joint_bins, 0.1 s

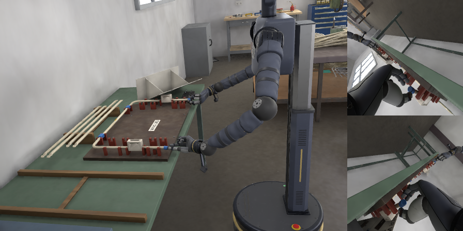R joints -7 39 -11 77 -35 34 -41, 533 -359 853, 100 -4 0, 3 94 -34, 25, tips 15 27 124, 24 67 125, 7 67 125, -10 41 66, -21 39 59. L joints 10 54 -49 77 15 31 -75, 541 328 853, 100 -4 0, 4 94 34, 24, tips 15 -27 125, 23 -67 126, 7 -66 125, -10 -41 66, -21 -39 59. Torso joints 800. Base. Camera 227 1638 1562, 20 -91 -37, -98 -17 -11

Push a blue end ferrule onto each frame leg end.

123 128 131 132 129 128 127 67 128 128 128 128 128 128 128 128 128 128 128 128 128 128 128 129 126 127 127 127 127 128 66 128 128 128 128 128 128 128 128 128 128 128 128 128 128 128 128 128 128 128
